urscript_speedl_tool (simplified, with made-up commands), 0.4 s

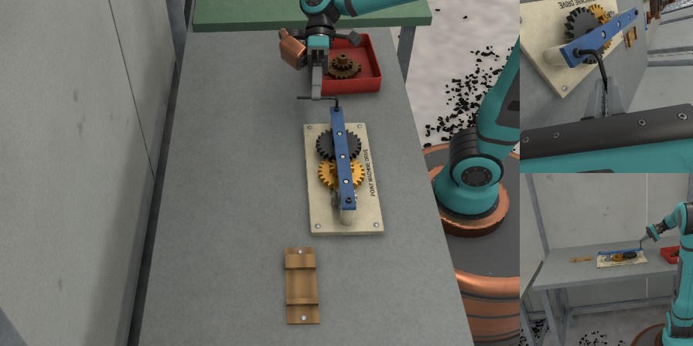R 98 855 1035, -9 51 -86, -8 -86 -50, 5. Camera 971, -3 73 68, 100 4 0

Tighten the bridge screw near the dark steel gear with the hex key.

speedl(in_tool([0.007, -0.011, -0.018, 0.01, -0.43, 0.21]), a=5)
rq_move(255)
